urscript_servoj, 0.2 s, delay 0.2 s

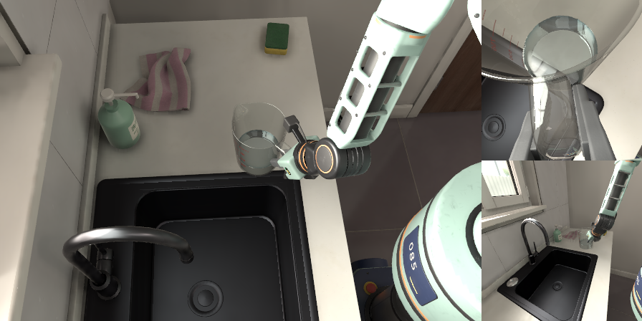R joints 57 47 34 139 40 -49 149, 426 -251 931, 39 -45 -81, -75 -66 0, 22. Torso joints 243. Camera 543 219 1809, -4 -47 -88, -100 6 1
servoj([0.9974, 0.8273, 0.5884, 2.4173, 0.6909, -0.8470, 2.5961])
rq_move(186)
set_torso([0.243])

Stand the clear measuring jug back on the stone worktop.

servoj([1.0846, 0.8681, 0.5227, 2.3719, 0.7702, -0.8943, 2.7021])
rq_move(255)
